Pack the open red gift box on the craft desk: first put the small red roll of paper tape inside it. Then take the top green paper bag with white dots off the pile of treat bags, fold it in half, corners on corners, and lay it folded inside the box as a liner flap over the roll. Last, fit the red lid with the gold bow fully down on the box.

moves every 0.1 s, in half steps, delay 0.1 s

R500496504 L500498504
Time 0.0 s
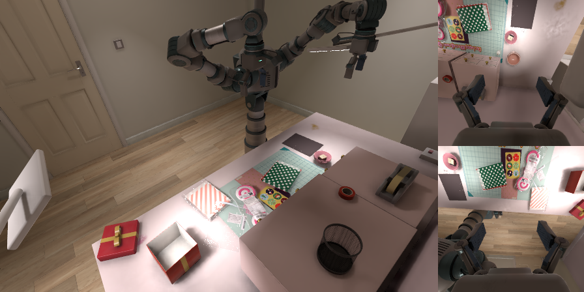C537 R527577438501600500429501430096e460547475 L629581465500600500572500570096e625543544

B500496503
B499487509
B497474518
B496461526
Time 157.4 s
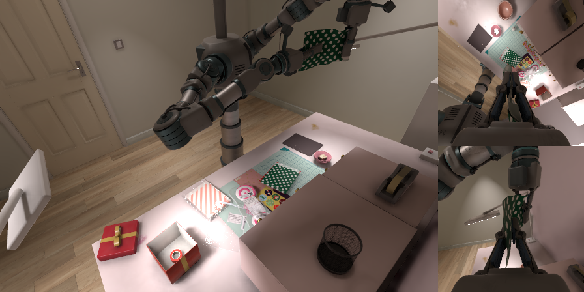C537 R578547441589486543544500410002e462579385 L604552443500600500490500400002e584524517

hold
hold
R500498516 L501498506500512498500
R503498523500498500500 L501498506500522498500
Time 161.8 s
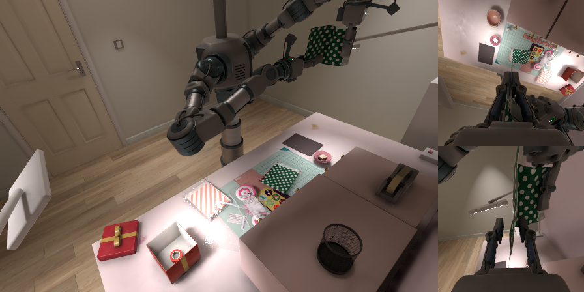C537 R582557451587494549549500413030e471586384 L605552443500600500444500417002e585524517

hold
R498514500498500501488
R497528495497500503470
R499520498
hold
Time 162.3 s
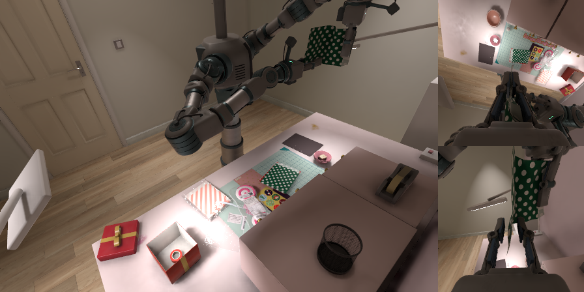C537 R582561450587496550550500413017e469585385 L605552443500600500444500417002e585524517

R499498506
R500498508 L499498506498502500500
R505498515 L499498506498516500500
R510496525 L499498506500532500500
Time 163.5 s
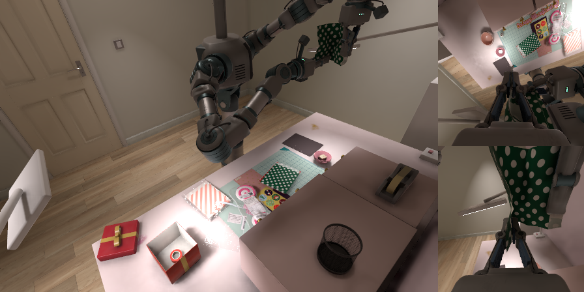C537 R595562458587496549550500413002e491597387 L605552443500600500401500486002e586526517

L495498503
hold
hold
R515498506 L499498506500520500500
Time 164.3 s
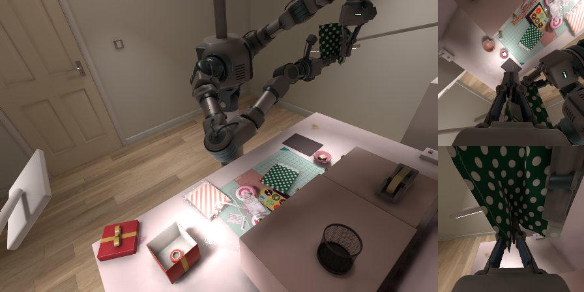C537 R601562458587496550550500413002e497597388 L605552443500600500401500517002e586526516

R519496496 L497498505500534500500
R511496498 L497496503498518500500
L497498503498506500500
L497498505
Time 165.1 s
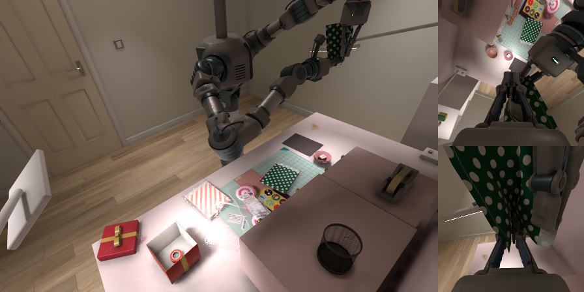C537 R606562456587496549549500413002e499596388 L605552443501600500409501541002e587527517

R472498514 L499498504500460500500
R460496511 L497498505500444500500
R455496508 L497496505500436500500
R452498505 L497498505500432500500
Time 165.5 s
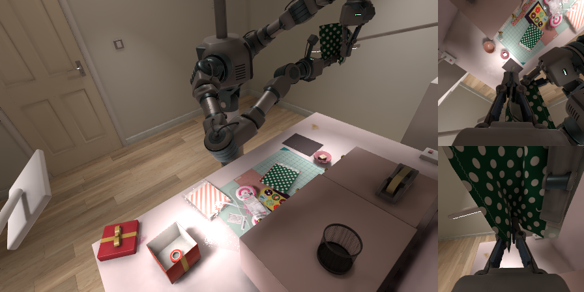C537 R600562458587496549549500413002e496597388 L605552443500600500400500510002e586527516

R452496501 L497498505500432500500e491496496
R459496498 L499498506500440500500
R470496497500500500528 L499498506500452500500
R484498500 L499498506498472500500
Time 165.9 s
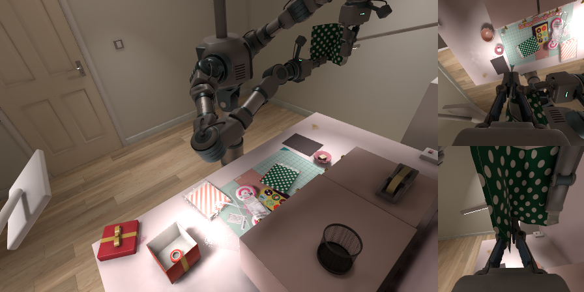C537 R591562457587496549549500413002e486595386 L605552443500600500407500464002e585525516

R493500504500500500540 L501498506498490500500
R493518502500498500540
R488538497
R485548494
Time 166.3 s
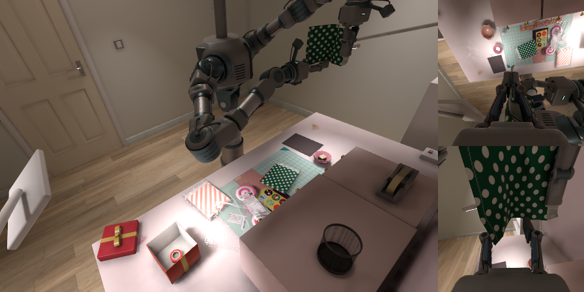C537 R589565456587496550550500413050e482595386 L605552443500600500410500456002e586525517

R484546496
R490528500
R497508503
hold
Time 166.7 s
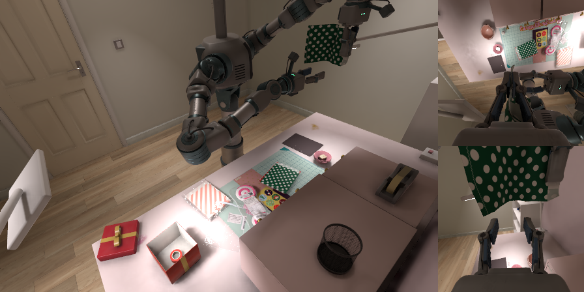C537 R586573454587496550550500413050e475597387 L605552443500600500410500457002e586525517

hold
hold
hold
hold
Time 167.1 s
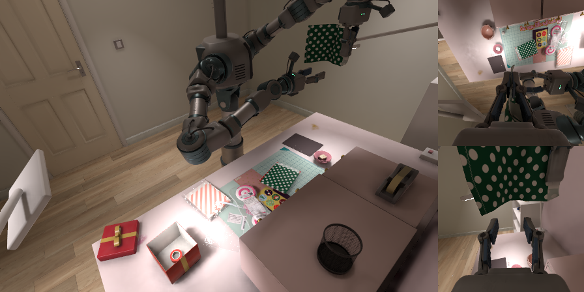C537 R587573454587496550550500413050e475597387 L605552443500600500410500457002e586525517

hold
hold
R492514492498504500500 L497498505500492500500
R485528476498508500510 L497498505500482500500
R479530458500512500500 L497498505500462500500
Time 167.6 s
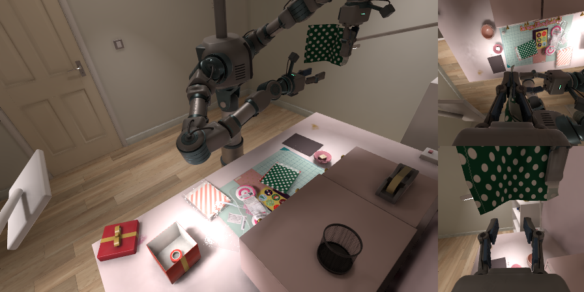C537 R586574453587497549549500413050e473597387 L605552443500600500411500455002e586525517

R481526444500514500540 L497496505500442500500
R496514441500514500500 L499496506500418500500
R512500443500514500500 L499498504500402500500
R520494443500514500500 L501500504500394500500
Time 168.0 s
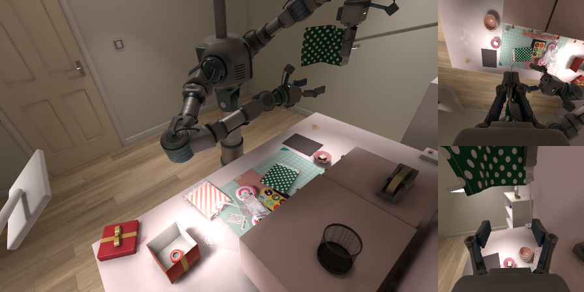C537 R583580442591496540540500409087e462595388 L604552443500600500437500422002e585524517

R522494444500514500500 L501500506500392500500
R519494445500514500500 L499498506500392500500
R518488449500514500505 L497496505500392500500
R513470462500514500500 L497496505500396500500
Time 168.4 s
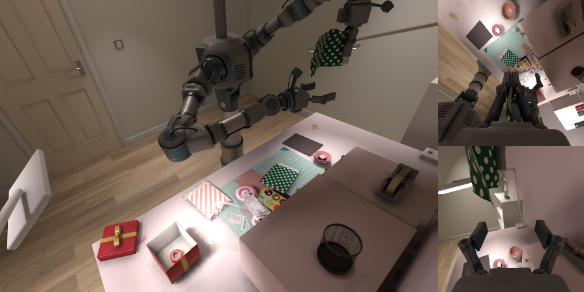C537 R587579429595496531531500405090e461594388 L605552443500600500512500401002e584523517

R509448480500512500500 L499498506500404500500
R508426494 L498500508500420500500
R506412501 L498498508500436500500e486500490
R499408506 L499496506500456500500
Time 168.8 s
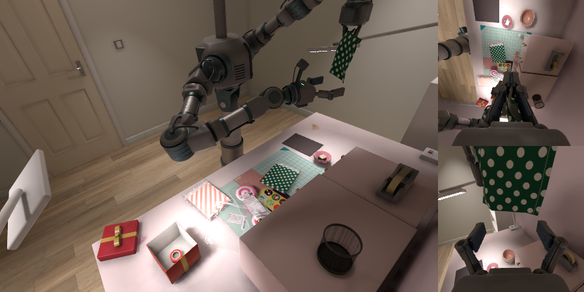C537 R590569422597496524524500403095e464592387 L605552443500600500573500431002e583522517

R491414510 L497496505498472500500
R494430509 L497500505500486500500
R500452508
R501474506
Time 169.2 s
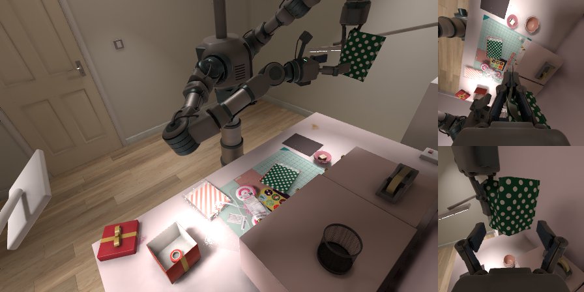C537 R589552423597497524524500403095e468585385 L605552443500600500587500451002e582521517

hold
R499496504
hold
hold
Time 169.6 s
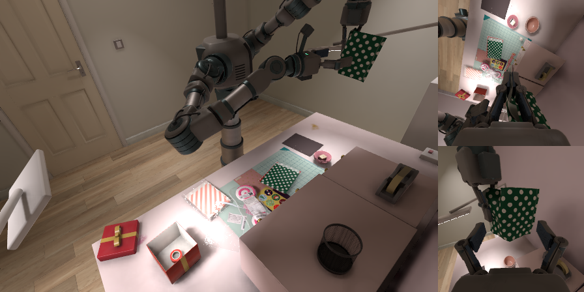C537 R590549423597497524524500403095e469584384 L605552443500600500587500451002e582521517

hold
hold
R522496511 L499498506498502500500
R542494520500500500494 L499498506498506500500
R538496523 L501498506500516500500
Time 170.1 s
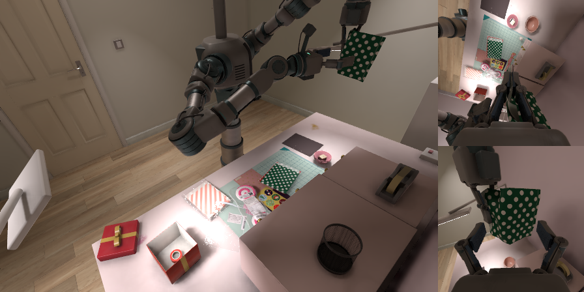C537 R593549424597496524524500403095e472585384 L604552443500600500586499450002e582521517

R517498523500502500494 L501498506500524500500
R502496519 L497496505500528500500
R496496518498500500497 L494496507500530500500
R496498516498498500500 L495498505500530500500
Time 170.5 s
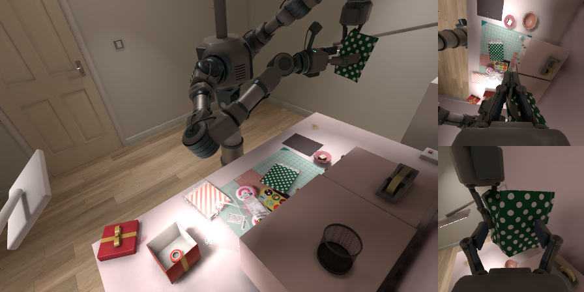C537 R597549428597496523523500403086e481589385 L605552443500600500576500435002e582521517

R499498514500496500494 L499498504500530500500
R499498514500494500500 L499498504500530500500
R497496514500494500493 L499498506500530500500
R494496515500496500500 L496498507498528500500
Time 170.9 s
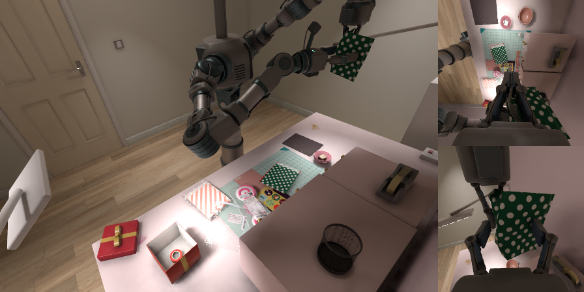C537 R596549430596496526526500404076e482589384 L605552443500600500559500419002e583522517

R494496517500496500489 L497498505498526500500
R494498517500496500500 L499498506500524500500
R494498515500496500500 L499498506500520500500
L499498506500512500500
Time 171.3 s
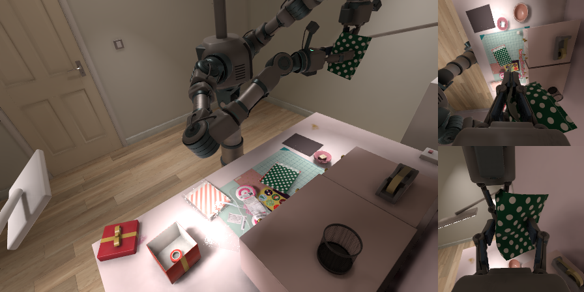C537 R595549433596496529529500404062e482589384 L605552443500600500543500410002e583522517

R496496507
hold
hold
hold
R499494506500496500488
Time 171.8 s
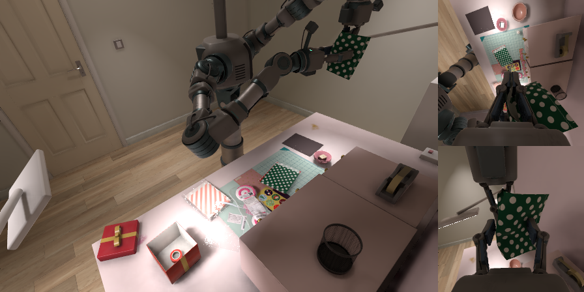C537 R595549433595496530530500405062e481589384 L605552443500600500540500408002e583522517

R498492510500496500472
R497490512498496500500
R497492514498496500490 L499498506500502500500
R497494512500498500490
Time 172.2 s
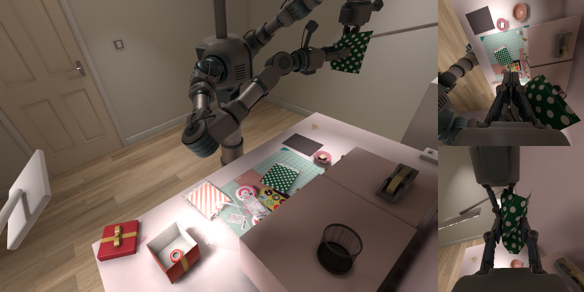C537 R595548434595496532532500405034e481588384 L605552443500600500540500408002e583522517

R497496512500498500490 L497498505500502500500
R498496510500500500494
R498498508500500500500
R499498506
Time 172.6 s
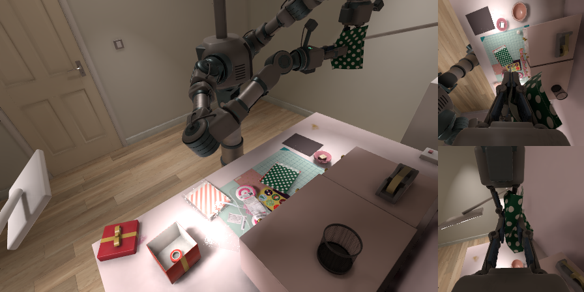C537 R594548436594496533533500406021e482588384 L605552443500600500539500408002e583522517

hold
hold
R500498498500504500534
R503500488500508500540 L499498506498496500500
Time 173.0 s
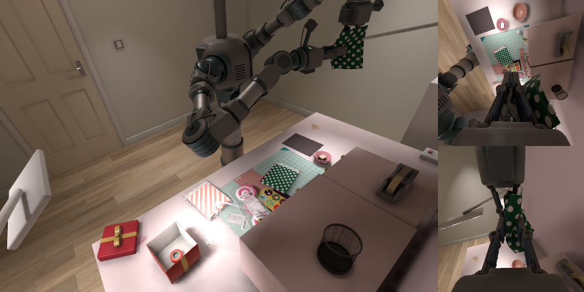C537 R594548436594496533533500406021e482588384 L605552443500600500539500408002e583522517

R507502479500510500540 L499498506498480500500
R510502474498510500540e494496501 L499498506500462500500
R510500474500508500539 L499498504500452500500
R505500479500506500521 L497498503500448500500
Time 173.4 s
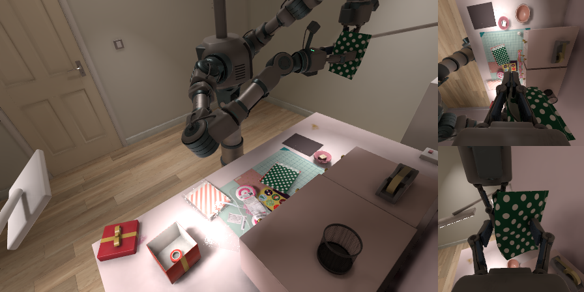C537 R596549430596497527527500404079e481588384 L605552443500600500556500417002e583522517

R497506485500504500500 L497498505500448500500
R493514488500504500500 L499496506500452500500
R491530494 L499498506500466500500
R492538498 L499498506500480500500
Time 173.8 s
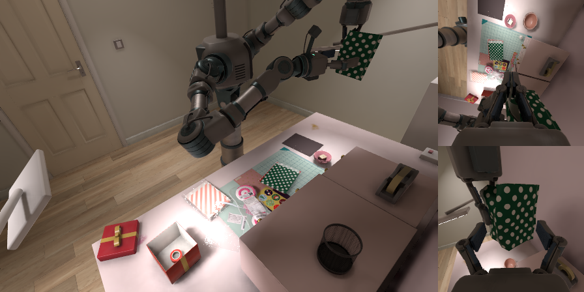C537 R596552426597497524524500403093e478588384 L605552443500600500582500442002e583521517

R496526501 L499498506500490500500
hold
hold
hold
hold
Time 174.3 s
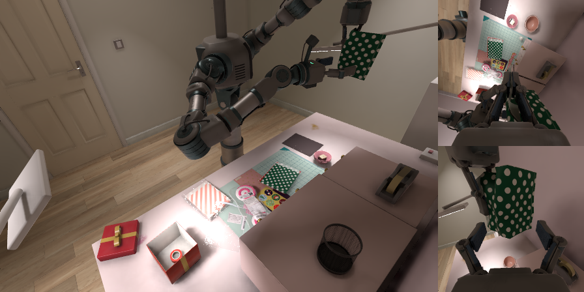C537 R595557425597497524524500403093e475590385 L605552443500600500585500448002e582521517

L497498505
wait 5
R507504512498498500497 L499498506500512500500
R515510522498496500490 L499498506500526500500
R513508524 L499498506498532500500
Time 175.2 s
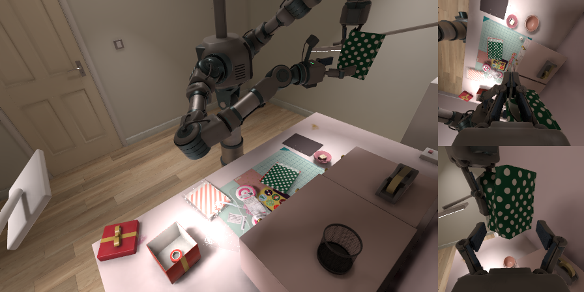C537 R596557426597497524524500403092e475590385 L605552443500600500583500445002e583521517

R506502520500500500490 L499498506498530500500
R497498520500498500500 L499498506500528500500
R493496519500496500487 L497498505500526500500
R491496519500496500500 L497498505500528500500
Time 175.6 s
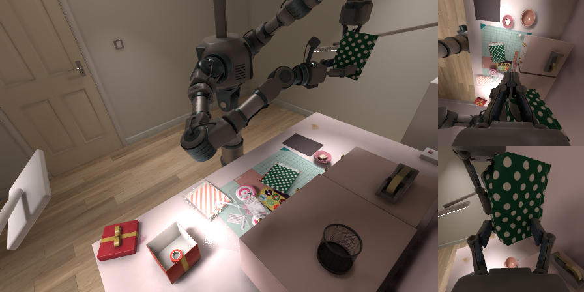C537 R598559430597497526526500403074e479593385 L605552443500600500569500427002e583522517

R491496520500496500485 L497498505500528500500
R491496522500494500500 L499498506500526500500
R491498522500494500490 L499498506500526500500
R491498522500496500490 L499498506500524500500
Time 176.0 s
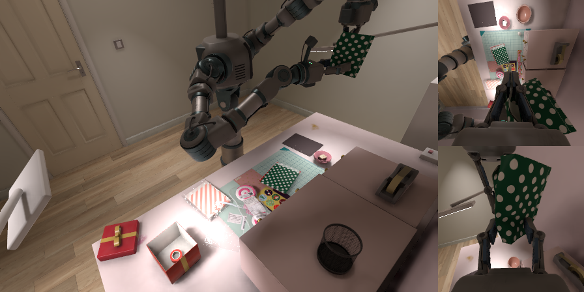C537 R596559433596496529529500404052e479593385 L605552443500600500553500415002e583522517

R491498520500496500492 L497498505498520500500
L497498505498512500500
R498496508
hold
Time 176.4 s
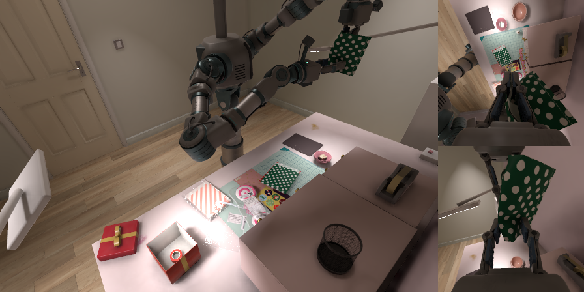C537 R594559436595496532532500405038e478593385 L605552443500600500540500408002e584522518

hold
R505498489500504500531 L499498504500486500500
R508500473500506500540 L499498506500470500500
R504502466500506500540 L499498506500462500500
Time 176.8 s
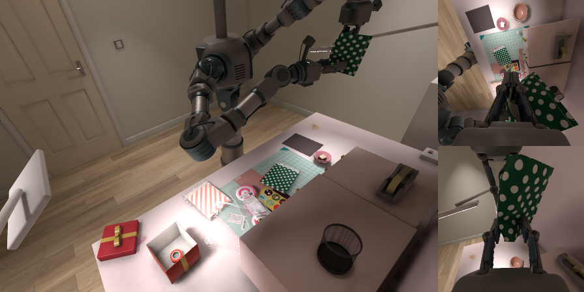C537 R595559434595496530530500405040e478593385 L605552443500600500546500411002e584522517

R500502467500506500540 L499498506500462500500
R495506476498504500530 L497498505500476500500
R495510488498502500512
R501508506 L499498506500512500500
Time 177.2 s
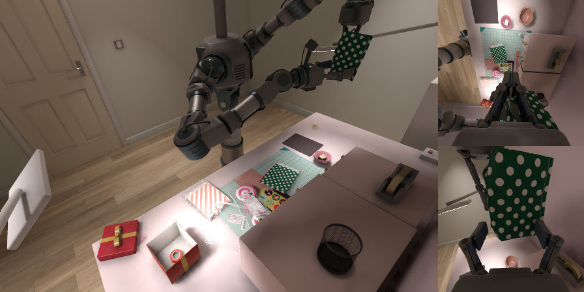C537 R595560427596496527527499404092e474591385 L605552443500600500564500423002e584522517

R507500522500500500491 L499498506500528500500
R511496529 L499498506500528500500
R511492531500500500487 L499498506500522500500
R509492531500498500500 L499498506500516500500
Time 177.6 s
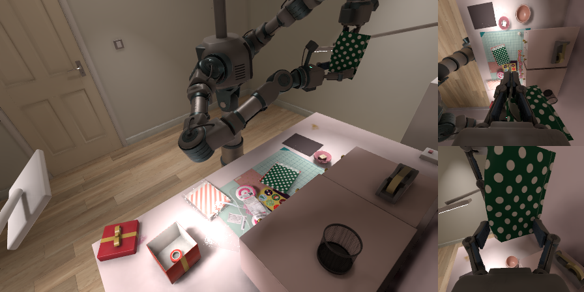C537 R597561431596497527527500404081e477594386 L605552443500600500551500414002e584522517

R508492529500496500482 L499498506500512500500
R506492526500496500500 L497498505498510500500
R505494522500496500500 L497498505498510500500
L499496506500508500500
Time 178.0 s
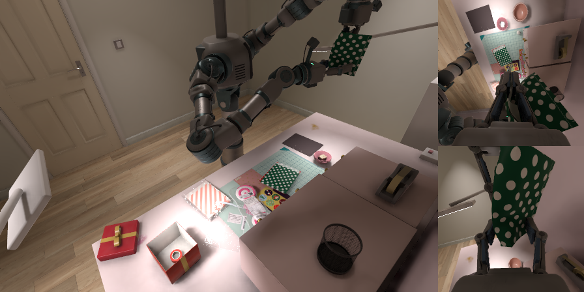C537 R599560436596496529529500404057e483596386 L605552443500600500543500410002e584522517

R498498508
hold
hold
R499496504
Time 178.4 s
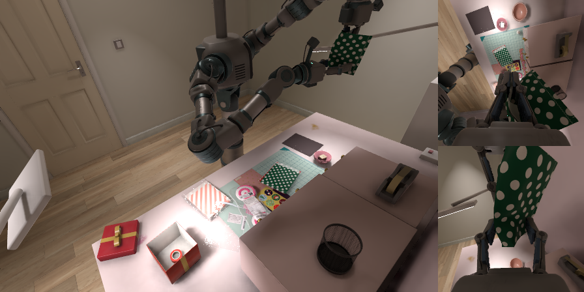C537 R599560437595496530530500405057e484596386 L605552443500600500540500408002e584523517

R499496504500500500475
R497496505 L499498506500502500500
R494498507 L499498506500506500500
R492498506 L497498505498506500500
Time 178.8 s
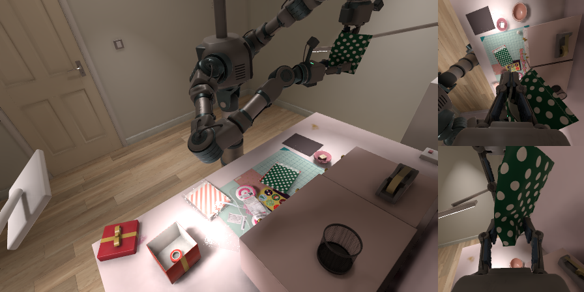C537 R599560437595496530530500405040e484596386 L605552443500600500539500408002e584523517

R492498506 L497498505498506500500
R492498508 L499498506500506500500
R494498509 L499498506500506500500
L499498504500504500500
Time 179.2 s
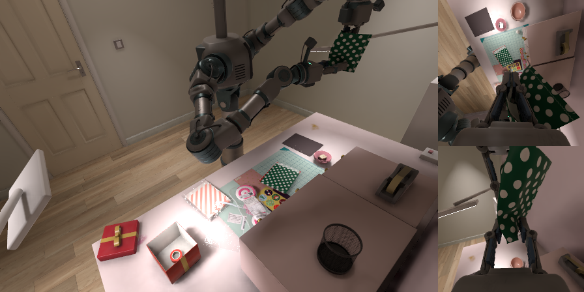C537 R597560438595496530530500405032e483597386 L605552443500600500535500406002e584523517

hold
hold
hold
R493496504500500500494 L496498507500502500500
R487496503 L497498505500504500500
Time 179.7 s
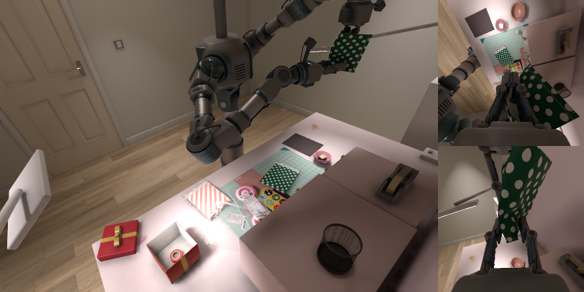C537 R597560438595496530530500405032e483597387 L605552443500600500534500406002e584523517

R485496503 L497498505500504500500
R485498501498498500491 L499498506500504500500
R487498501
R487496503500500500500
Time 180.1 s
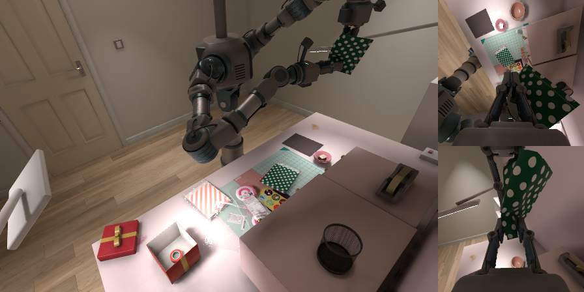C537 R594560437595496530530500405021e479595386 L605552443500600500531500405002e584523517

R487494503
R487496503
R491496504
hold
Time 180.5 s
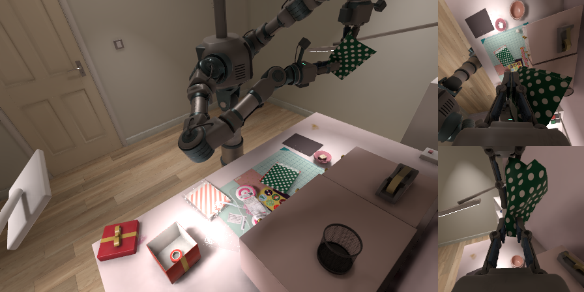C537 R592560437595497530530500405019e477594386 L605552443499600500531500405002e584523517

hold
R502496500500500500510 L501498506499490498500
R507496498 L501498506499480498500
R511496498 L499498506500478500500
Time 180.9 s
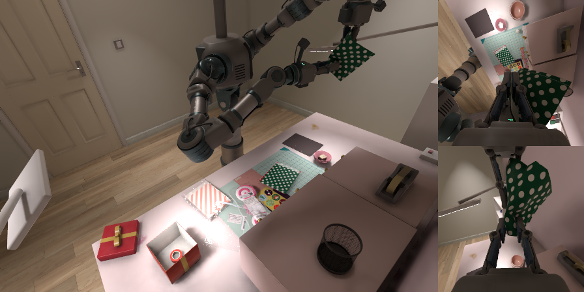C537 R592560437595497530530500405023e476594386 L605552443500600500533500406002e584523517

R511496498 L497498505500478500500
R506498499 L497498503500486500500
hold
hold
